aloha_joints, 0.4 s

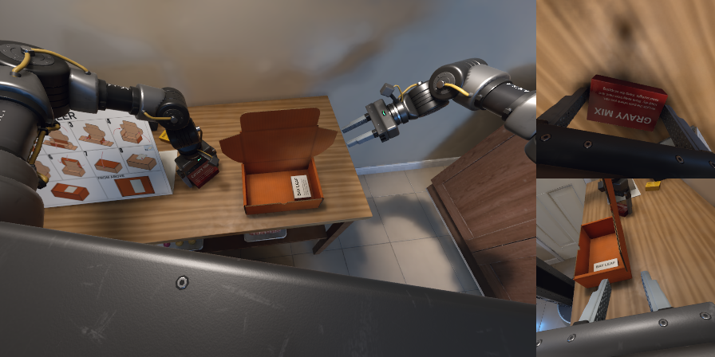R joints 80 33 -96 64 -56 48 27, 586 -168 972, -21 78 -59, 97 24 -2, 46. L joints 84 37 -121 97 -56 -9 25, 480 299 816, -1 0 -100, -83 56 1, 110. Torso joints 802. Base. Head 8 60. Camera 117 10 1481, 49 7 -87, 14 -99 0
[1.460, 0.638, -2.119, 1.698, -0.973, -0.156, 0.438, 1.00, 1.397, 0.570, -1.680, 1.110, -0.973, 0.846, 0.463, 0.42, 0.802, 0.000, 0.000, 0.000, 0.145, 1.052]

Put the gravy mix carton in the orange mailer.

[1.459, 0.639, -2.119, 1.704, -0.971, -0.166, 0.441, 0.97, 1.397, 0.569, -1.681, 1.109, -0.973, 0.847, 0.462, 0.42, 0.802, 0.000, 0.000, 0.000, 0.143, 1.051]
